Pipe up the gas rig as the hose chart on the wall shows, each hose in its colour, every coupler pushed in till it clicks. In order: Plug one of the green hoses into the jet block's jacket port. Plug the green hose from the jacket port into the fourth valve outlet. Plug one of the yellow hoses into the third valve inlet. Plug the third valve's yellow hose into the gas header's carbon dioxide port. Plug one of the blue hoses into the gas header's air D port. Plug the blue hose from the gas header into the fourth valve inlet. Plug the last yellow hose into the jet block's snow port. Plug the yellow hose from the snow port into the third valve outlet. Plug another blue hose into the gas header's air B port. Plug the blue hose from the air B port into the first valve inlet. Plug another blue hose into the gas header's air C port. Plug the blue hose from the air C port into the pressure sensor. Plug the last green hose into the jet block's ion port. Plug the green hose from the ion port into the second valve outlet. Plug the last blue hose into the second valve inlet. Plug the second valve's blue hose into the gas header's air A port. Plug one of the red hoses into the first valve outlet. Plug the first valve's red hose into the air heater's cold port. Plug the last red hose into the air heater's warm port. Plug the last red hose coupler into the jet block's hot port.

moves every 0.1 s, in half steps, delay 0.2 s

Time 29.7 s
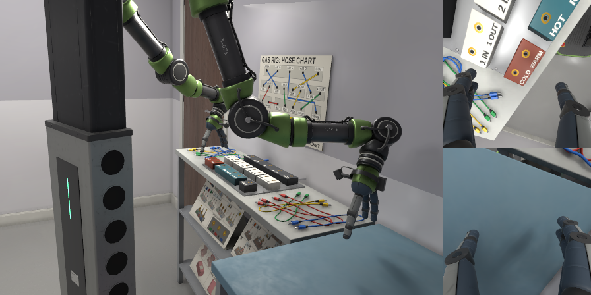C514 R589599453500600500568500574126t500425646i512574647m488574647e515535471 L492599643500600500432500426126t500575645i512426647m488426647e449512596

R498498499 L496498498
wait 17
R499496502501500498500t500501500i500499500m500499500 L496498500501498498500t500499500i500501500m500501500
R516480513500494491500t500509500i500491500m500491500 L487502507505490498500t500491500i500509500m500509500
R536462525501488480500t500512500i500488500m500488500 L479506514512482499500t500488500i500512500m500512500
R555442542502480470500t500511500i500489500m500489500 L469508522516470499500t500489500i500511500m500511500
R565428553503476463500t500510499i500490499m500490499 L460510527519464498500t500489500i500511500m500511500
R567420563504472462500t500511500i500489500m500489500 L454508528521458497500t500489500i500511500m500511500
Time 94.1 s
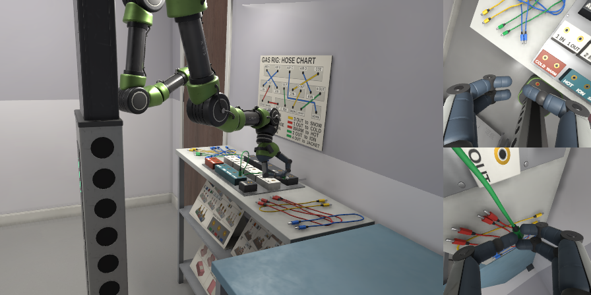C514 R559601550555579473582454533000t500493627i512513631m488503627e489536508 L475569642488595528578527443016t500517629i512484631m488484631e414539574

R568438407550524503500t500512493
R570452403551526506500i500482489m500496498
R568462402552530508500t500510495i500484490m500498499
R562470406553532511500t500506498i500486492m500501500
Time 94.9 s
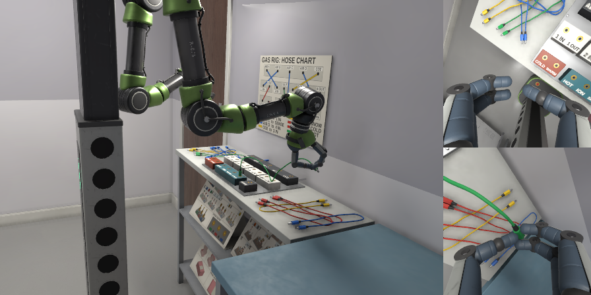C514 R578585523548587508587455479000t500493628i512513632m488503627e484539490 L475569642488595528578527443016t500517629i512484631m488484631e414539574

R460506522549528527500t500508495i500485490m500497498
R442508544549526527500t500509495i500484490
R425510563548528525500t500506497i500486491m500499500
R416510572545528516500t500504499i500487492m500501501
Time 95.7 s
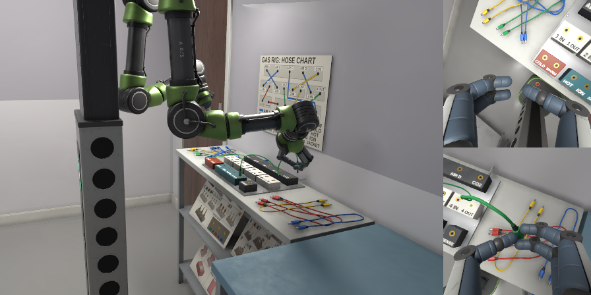C514 R562587536536584540578497437000t500493628i512512632m488502627e471540486 L475569642488595528578527443016t500517629i512484631m488484631e414539574

R427494613536532500500t500513491i500480486m500494496
R428502618538536504500i500480485
R440534604535534507500t500514491i500479484m500494496
R456568586528528507500
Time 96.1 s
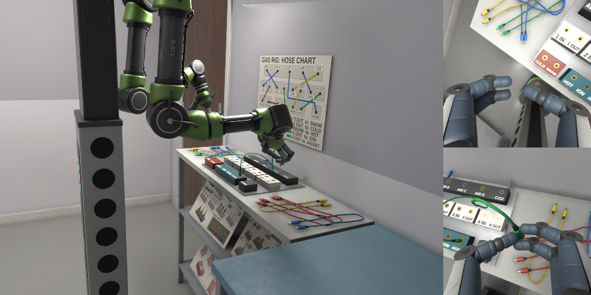C514 R552586551542578546569506428000t500493628i512513632m488501626e461539482 L475569642488595528578527443016t500517629i512484631m488484631e415539574

R476588555518518505500
R493584532
R502560514
R502532505
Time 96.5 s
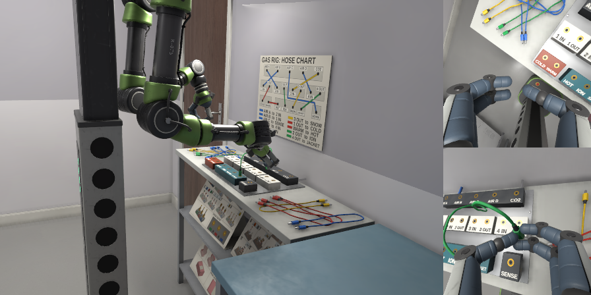C514 R545596565547573550557519420000t500493628i512513632m488500626e458539478 L475569642488595528578527443016t500517629i512484631m488484631e415539574

Rt500513492
Rt500509496i500481487m500497499
Rt500505499i500483489m500500501
Rt500503500i500485490m500502501
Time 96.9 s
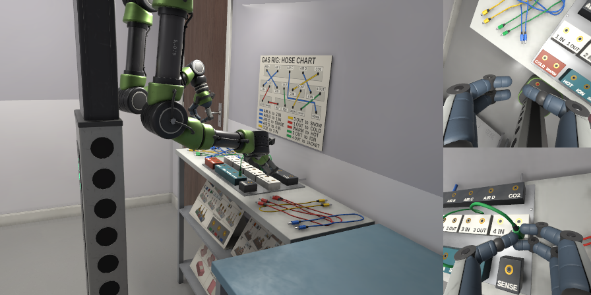C514 R546602566547572551556520420000t500493628i512513632m488500626e460539479 L475569642488595528578527443016t500517629i512484631m488484631e415539574

Rm500501500
Rt500506497i500484488m500499499
Rt500505498i500485489m500500499
hold
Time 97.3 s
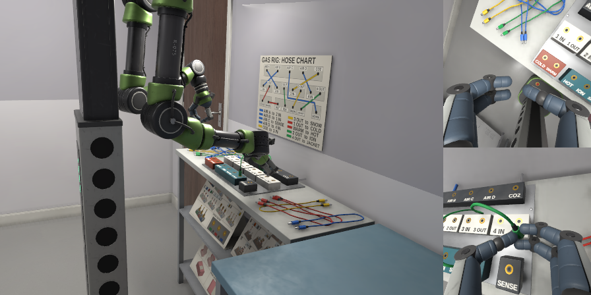C514 R546602566547572551557520420000t500492629i512512632m488502628e460539479 L475569642488595528578527443016t500517629i512484631m488484631e415539574

R503500504502500501500
R517504515503502499500
R528508528504502500500
R535514536505504498500
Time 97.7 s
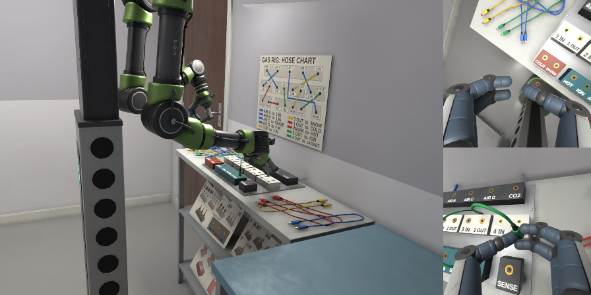C514 R546602567547572551556520420000t500492629i512512632m488502627e460539479 L475569642488595528578527443016t500517629i512484631m488484631e415539574

R534518535507504499500
R526524529507504499500
R516524522507502499500
R507520513
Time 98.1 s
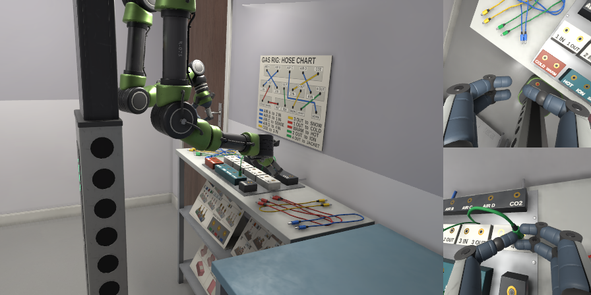C514 R552604572548570552555522419000t500492629i512512632m488502627e466540483 L475569642488595528578527443016t500517629i512484631m488484631e414539574

R500516504
R499512502
R497512501
R498508499
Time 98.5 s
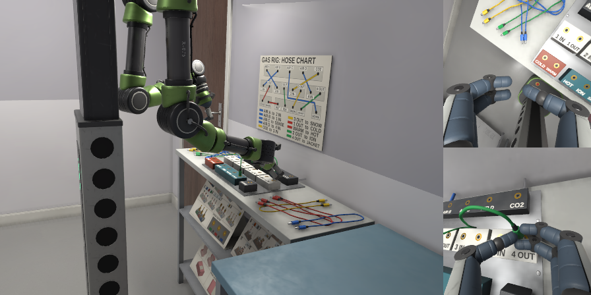C514 R553608574549569554554524420000t500492629i512512632m488502627e470540485 L475569642488595528578527443016t500517629i512484631m488484631e414539574

R494506495
R488506489t500506497i500484487m500498499
R484506487t500508496i500483487m500497499
R486506488t500510494i500481485m500496497
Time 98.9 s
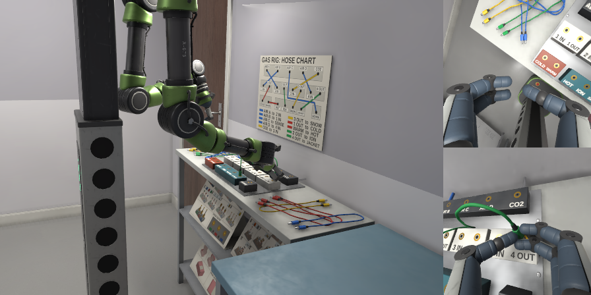C514 R553609574549568554555524420000t500492629i512512632m488502627e470540485 L475569642488595528578527443016t500517629i512484631m488484631e415539574

Rt500512493i500480485m500495497
Rt500514491i500479483m500494496
Ri500478483m500494496
hold
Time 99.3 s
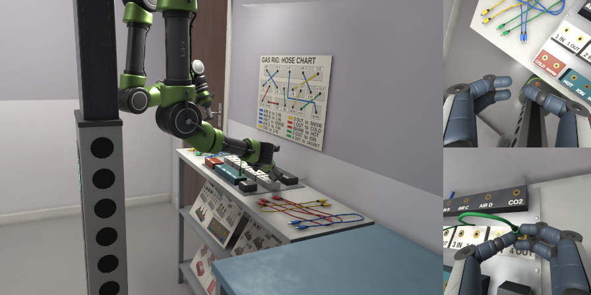C514 R552609573549568554555524420000t500492629i512512631m488501627e469540485 L475569642488595528578527443016t500517629i512484631m488484631e415539574

hold
R493506496
R492508494
R488510492
R487514491
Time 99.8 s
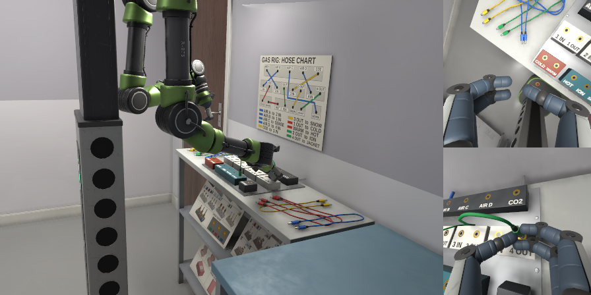C514 R552609573549568554555524420000t500492629i512512631m488500626e469540485 L475569642488595528578527443016t500517629i512484631m488484631e415539574

hold
R493508496
R495508497
hold
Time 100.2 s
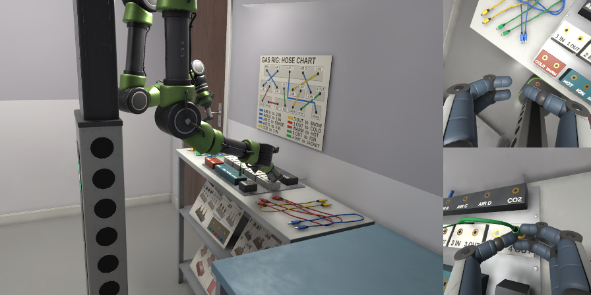C514 R552610573550568554555524420000t500492629i512512631m488500626e469540484 L475569642488595528578527443016t500517629i512484631m488484631e415539574

hold
R496502498t500512493i500481487
R498500499t500505497i500491494m500498498
Rt500499500i500501500m500501500
R498498499t500498500i500502500m500502500
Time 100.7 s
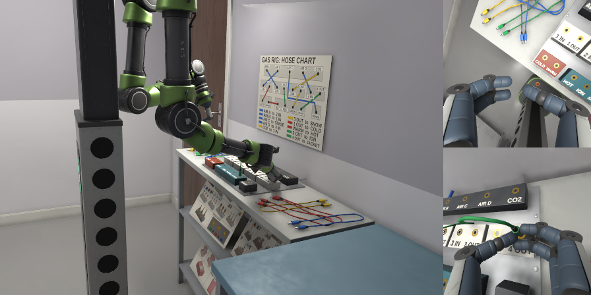C514 R552610573549568554555524420000t500492629i512512631m488500626e469540485 L475569642488595528578527443016t500517629i512484631m488484631e414539574

R499488502495500504500t500496500i500503500m500503500
R503478504492500507500t500495500i500504500m500504500
R503478504t500493500i500505500m500510502
Ri500502499m500510503
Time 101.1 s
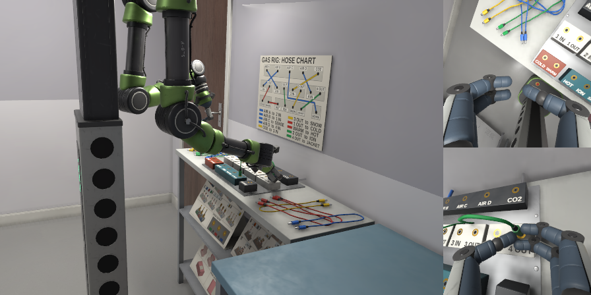C514 R552610573549569554554524420000t500490629i512514632m488502627e469540485 L475569642488595528578527443016t500517629i512484631m488484631e414539574

Ri500499499m500509503
R498496499t500499500
Ri500498500m500503501
Rm500502501
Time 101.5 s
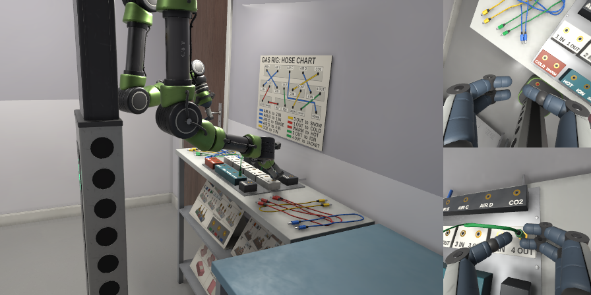C514 R552607574547572551554523419014t500484629i512517631m488512629e469540485 L475569642488595528578527443016t500517629i512484631m488484631e414539574

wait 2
R498500499t500505500i500495500m500495500
Rm500495500
R498500499t500505500i500495500m500495500
Rt500505500i500495500m500501500
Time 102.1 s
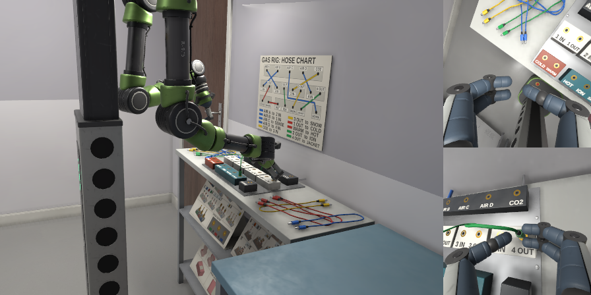C514 R552607574547572551554523419010t500486629i512513631m488513630e469540485 L475569642488595528578527443016t500517629i512484631m488484631e415539574

R500500500t500505500i500495500
Rt500505500i500495500
R501504498t500502498i500497498m500497499
R500508496t500510492i500491494m500490495
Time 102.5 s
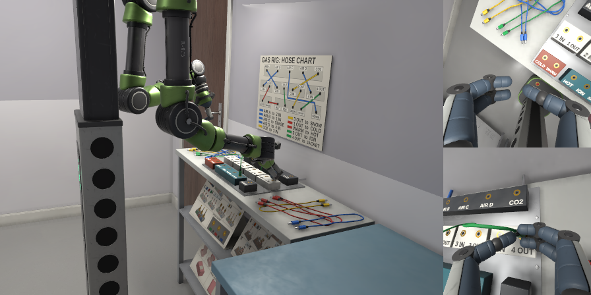C514 R552607574547572551554523419002t500491629i512509631m488511630e469540485 L475569642488595528578527443016t500517629i512484631m488484631e415539574

R500512496t500516486i500486490m500484492
R500516496t500517487i500485491
R502518496i500485491
R503520495
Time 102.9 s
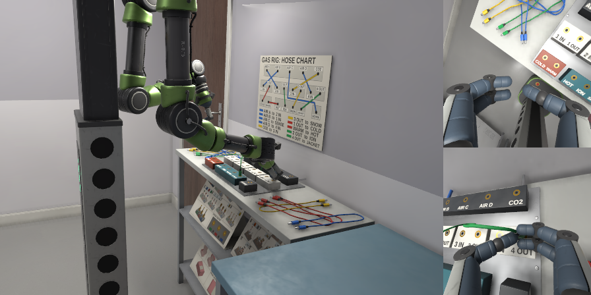C514 R552608574547572552554523419000t500493627i512508630m488502626e470540485 L475569642488595528578527443016t500517629i512484631m488484631e414539574

R500520491t500517487
R499522488m500495497
hold
R501516494
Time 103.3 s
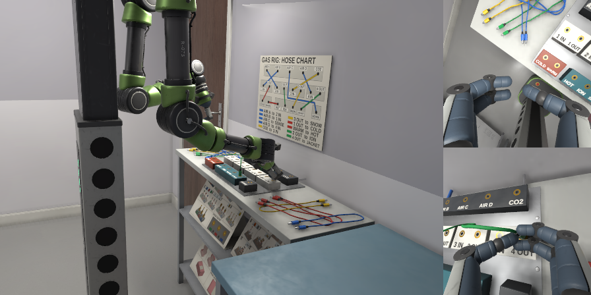C514 R552608574547571552554523419000t500493627i512507629m488501626e470540486 L474569642488595528578526443016t500517629i512484631m488484631e414538574

hold
hold
R499504497t500515490i500487493m500497498
R498496499t500505496i500495497m500504501
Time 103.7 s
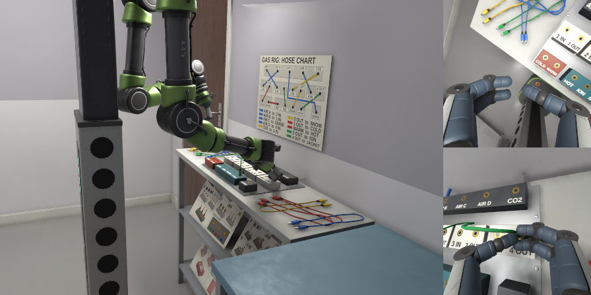C514 R552609573547571552554523419000t500493627i512507629m488500626e470540485 L474569642488595528578526443016t500517629i512484631m488484631e414539574

R496492498t500494501i500505501m500512504
R496488498t500490502i500508501m500515504
R494478495t500489503i500509501m500512504
R489468490i500506501
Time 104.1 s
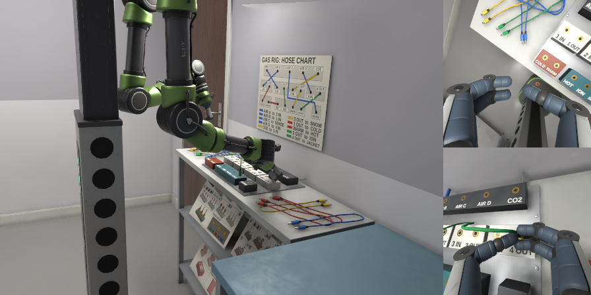C514 R552609573547572551554523419000t500492627i512509630m488504627e470540485 L475569642488595528578527443016t500517629i512484631m488484631e415539574

R478450477t500497501
R470434467i500500501
R465410459t500501500i500499500
R465396458496498495500
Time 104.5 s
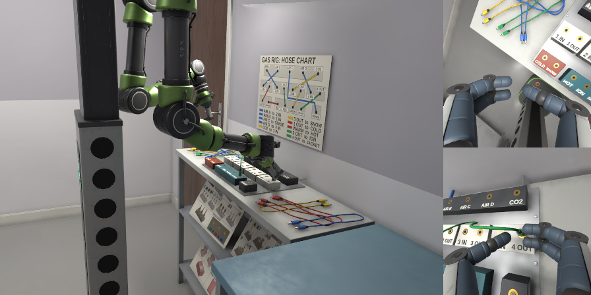C514 R550603571547572551554523419017t500482630i512517631m488515631e465540482 L475569642488595528578527443016t500517629i512484631m488484631e414539574

R484410465487490482500
R507438472476482468500
R526468480468474457500
R534486481464470452500
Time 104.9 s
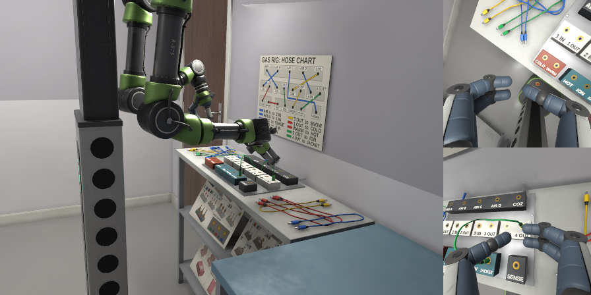C514 R546590566548572550556520419015t500483630i512516631m488516631e457538477 L475569642488595528578527443016t500517629i512484631m488484631e415539574

R536496482462468451500
R537498481459468452500
R535498480458468454500
R535498480457468456500
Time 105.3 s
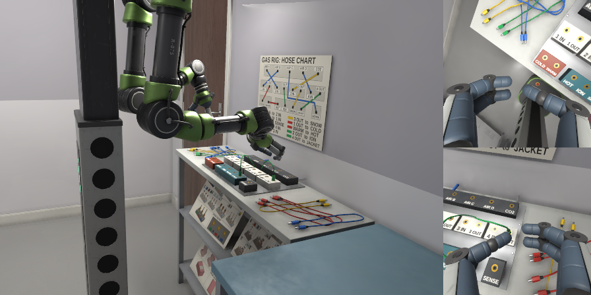C514 R551586562558567546569489428015t500483630i512516631m488516631e458539478 L475569642488595528578527443016t500517629i512484631m488484631e415539574

R537500481458466459500
R537500481458466459500
R538500479456464462500
R538500479454464463500
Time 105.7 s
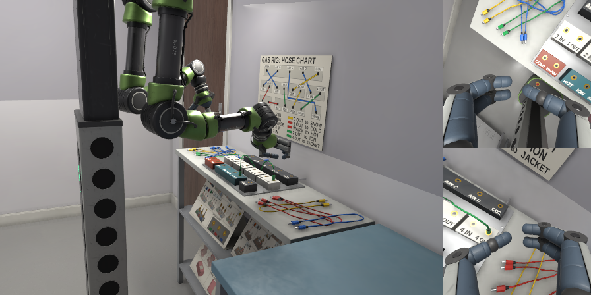C514 R558585559567561542573452452015t500483630i512516631m488516631e462539480 L475569642488595528578527443016t500517629i512484631m488484631e415539574

R538500479453464465500
R538500479453464465500
R538500479451464468500
R540498480450464470500
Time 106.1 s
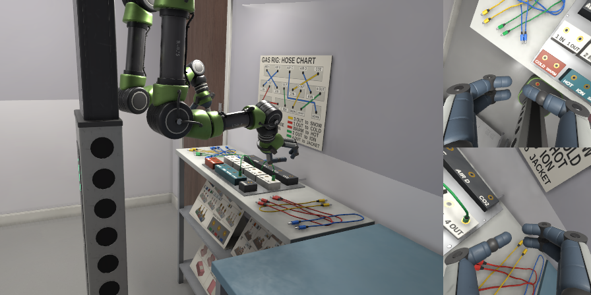C514 R565586556571557542568428482015t500483630i512516631m488516631e465540482 L475569642488595528578527443016t500517629i512484631m488484631e414539574

R540498478449464472500
R540498478448464474500
R540500478447464477500
R540504478444466478500
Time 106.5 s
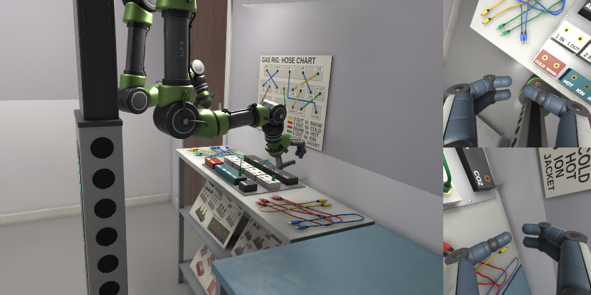C514 R571586553572556542556418513015t500483630i512516631m488516631e468540484 L475569642488595528578527443016t500517629i512484631m488484631e414539574

R542512479443468480500
R542522479441470483500
R544534480440472485500
R544544480437474488500
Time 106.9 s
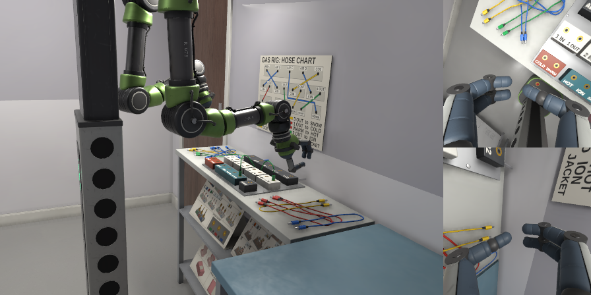C514 R578587549571559539539421548015t500483630i512516631m488516631e473540488 L475569642488595528578527443016t500517629i512484631m488484631e414539574

R542558479436474490500
R542568479437474491500
R542586479439472491500
R539598482443472493500
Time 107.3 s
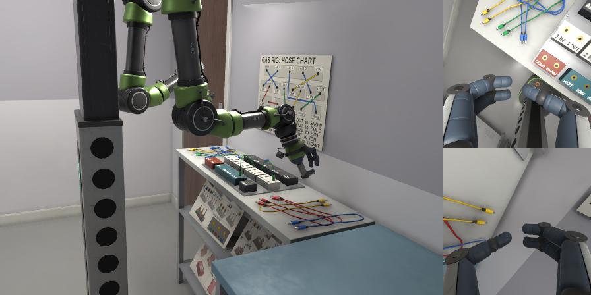C514 R585594546570565528524441577015t500483630i512516631m488516631e481539493 L475569642488595528578527443016t500517629i512484631m488484631e414539574

R528596485457478496500
R516580490471486499500
R505552494
hold
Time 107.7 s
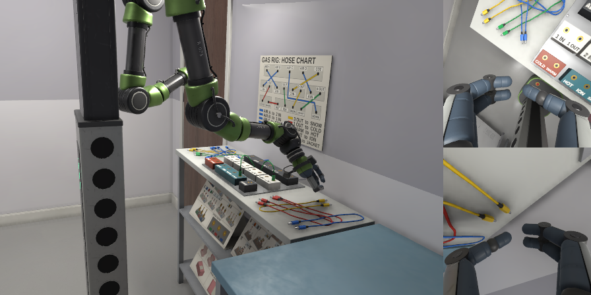C514 R592609542569570517509469595015t500483630i512516631m488516631e489537500 L475569642488595528578527443016t500517629i512484631m488484631e414539574

hold
R498500499
hold
hold
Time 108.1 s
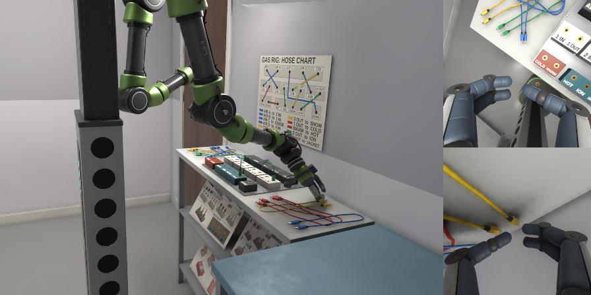C514 R593615542569571515506474596015t500483630i512516631m488516631e493536503 L475569642488595528578527443016t500517629i512484631m488484631e414539574

R501512498500502500500
R502524496500506500500
R502530496
R499526497
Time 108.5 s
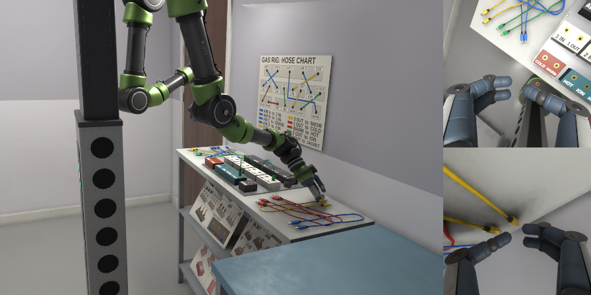C514 R593616542569571515506474596015t500483630i512516631m488516631e493535503 L475569642488595528578527443016t500517629i512484631m488484631e414539574

R498516499
hold
R498502499
hold
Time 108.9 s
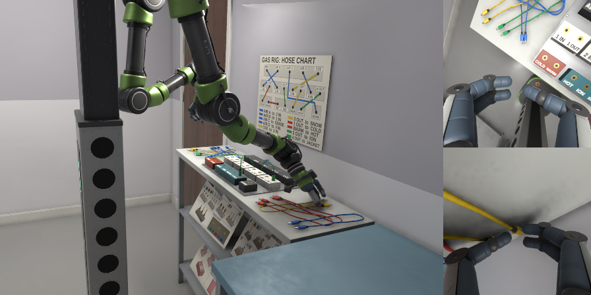C514 R593620542569571513509474596015t500483629i512516631m488516631e496534505 L475569642488595528578527443016t500517629i512484631m488484631e414539574

Rt500499500
hold
Rt500504500i500495500m500495500
hold
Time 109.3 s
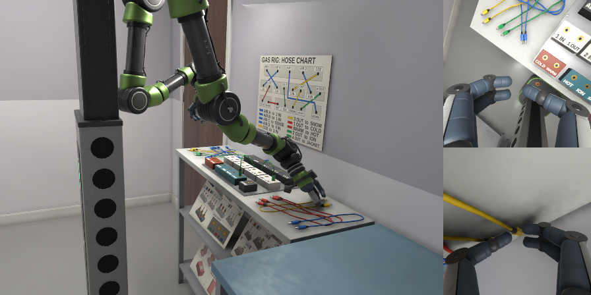C514 R593620542569571513509474596015t500484629i512516631m488516631e496534506 L475569642488595528578527443016t500517629i512484631m488484631e414539574

R497502496i500495500m500495500
R497504496t500505500i500495500m500495500
Ri500495500m500495500
Rt500500501i500499500m500495500
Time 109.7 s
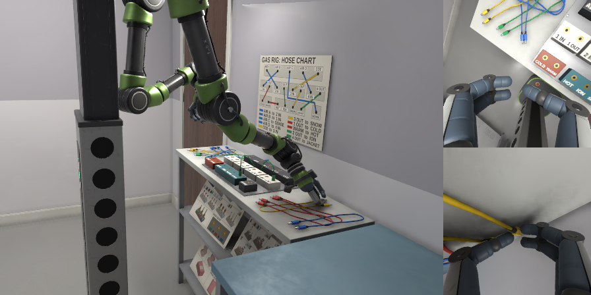C514 R593620542569571513508474596008t500487629i512513631m488511631e496534506 L475569642488595528578527443016t500517629i512484631m488484631e414539574

Rt500501500m500500499
Rt500502498i500497498m500499498
Rt500505497i500495498m500499498
Rm500498499
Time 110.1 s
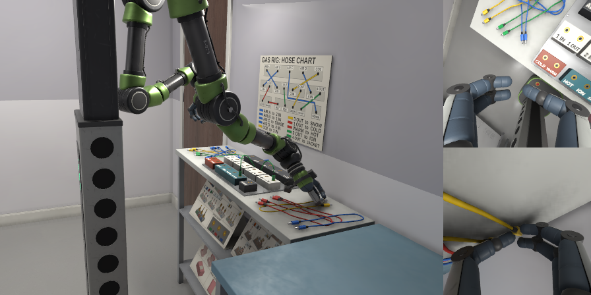C514 R593620542569571513509474596004t500489630i512513631m488507630e497534506 L475569642488595528578527443016t500517629i512484631m488484631e414539574

hold
hold
hold
hold
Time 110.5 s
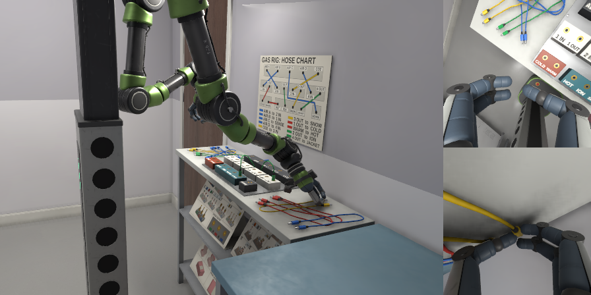C514 R593620542569571513509474596001t500491628i512513631m488506629e497534506 L475569642488595528578527443016t500517629i512484631m488484631e414539574

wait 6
R497500496
R497492496
R497482496
R499470497t500501500i500494497
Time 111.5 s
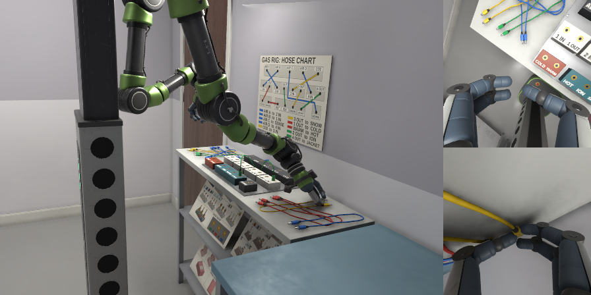C514 R593620542569571513509474596001t500491628i512513631m488505629e496534505 L475569642488595528578527443016t500517629i512484631m488484631e414539574

R498470499t500500501m500501501
R498478499t500499501i500495498
hold
Ri500496498
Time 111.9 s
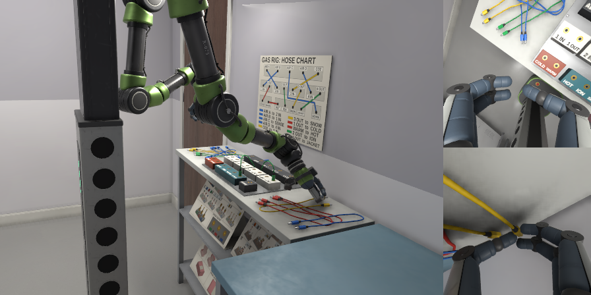C514 R593617541569571513509474596001t500491629i512513631m488505629e494535504 L475569642488595528578527443016t500517629i512484631m488484631e414539574

Rt500502499i500497498
hold
hold
hold
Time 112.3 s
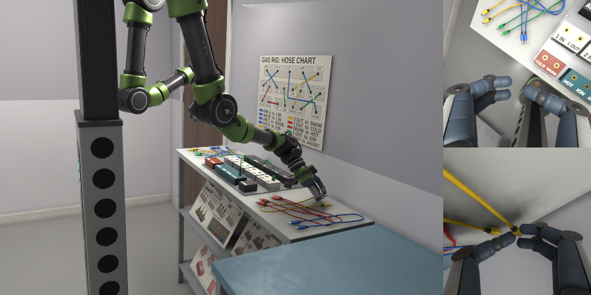C514 R593616541569571513509474596002t500489630i512512631m488506630e494535504 L475569642488595528578527443016t500517629i512484631m488484631e414539574

hold
hold
hold
R494474499504504500500t500502499i500496498
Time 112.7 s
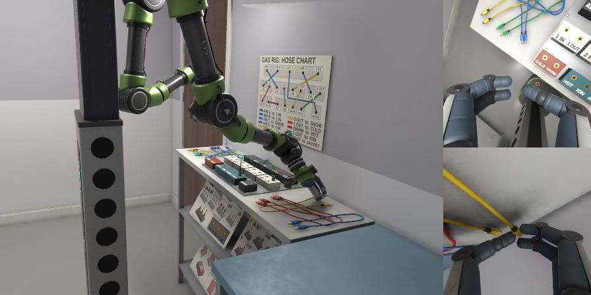C514 R593616541569571513509474596002t500490629i512512631m488506630e494535504 L475569642488595528578527443016t500517629i512484631m488484631e414539574

R487446500510508503500t500505497i500494496m500498498
R472420502522518509500t500508495i500491495m500495497
R456408502533528515500
R445412506542536519500t500509495i500490495m500496498
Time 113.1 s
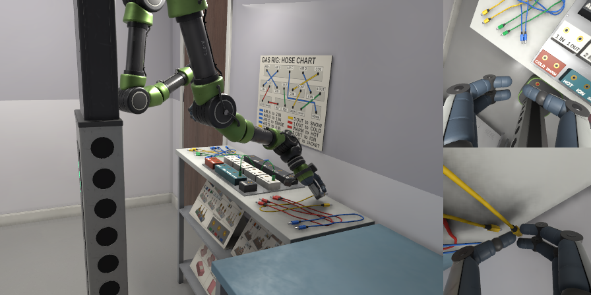C514 R592611542569571513511471595001t500491629i512512631m488505629e491536501 L475569642488595528578527443016t500517629i512484631m488484631e414539574

R440422508545540521500t500510493i500488493m500496498
R444436512547542522500t500512492i500487492m500495497
R450448515546542524500t500513490i500485490m500495496
R459458519545544525500t500515489i500483489m500494496
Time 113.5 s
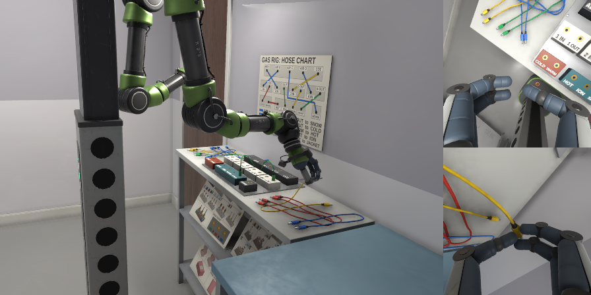C514 R585599542565574516530456585000t500492628i512512631m488502627e485538497 L475569642488595528578527443016t500517629i512484631m488484631e414539574

R464466522545544527500m500494496
R468472527545544527500t500515489i500481488m500493496
R473478531545542527500
R478482534544542529500i500480487
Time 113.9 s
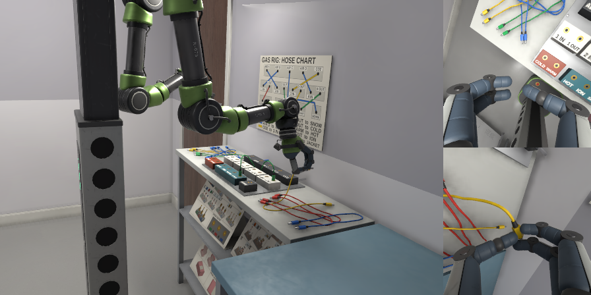C514 R577591545560578520555442561000t500492628i512513631m488500626e484539495 L475569642488595528578527443016t500517629i512484631m488484631e414539574

R480486535544542529500t500514491i500481488m500495497
R484488539543542531500t500515490i500480487m500494496
R486492540543540531500t500512493i500482489m500496498
R487494543544540533500t500509495i500484490m500498499
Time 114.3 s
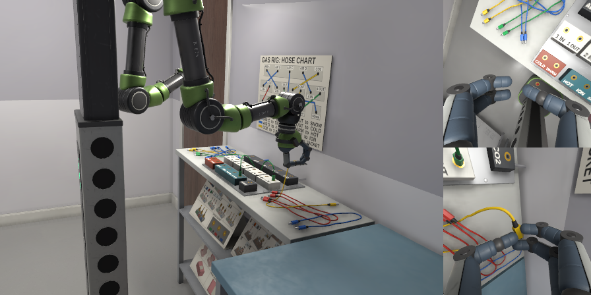C514 R573589551553581526575441530000t500493628i512513632m488499626e485538495 L475569642488595528578527443016t500517629i512484631m488484631e414539574

R489498544543538535500t500505498i500487492m500501501
R491500545543538535500m500501500
R491502545543536535500t500507496i500487491m500500499
R492506546542536537500t500509494i500486490m500498498
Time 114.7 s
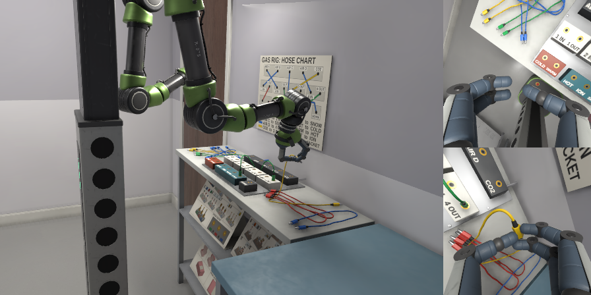C514 R571588558545583534588453498000t500492629i512513632m488499627e487538495 L475569642488595528578527443016t500517629i512484631m488484631e414539574

R492510546544536538500t500511493i500485490m500496498
R492516546543534540500
R493524544543532540500t500512492i500484489m500496497
R495536545543530540500t500514490i500482488m500495496
